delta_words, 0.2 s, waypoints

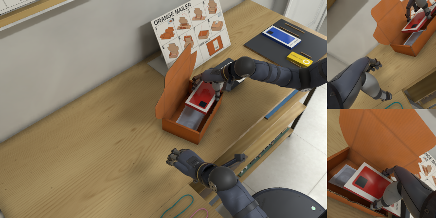R 168 897 847, -9 99 6, -86 -10 50, 90, tips 15 -6 124, 24 100 126, 6 98 125, -10 43 56, -22 42 51. L 72 889 497, -15 97 20, 60 25 -76, 84, tips 15 3 124, 21 -96 125, 4 -96 125, -13 -97 122, -28 -96 107. Base. Camera 1855, 0 76 65, 100 0 0

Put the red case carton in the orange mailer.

R left 28 down 16 near 29 tipnear 1 ccw 1 close 15t500520502i499492502m500487500r500500500l500500500 L down 1 tipaway 0 open 1t500500500i500501501m500501500r500500500l500498499 B500500500
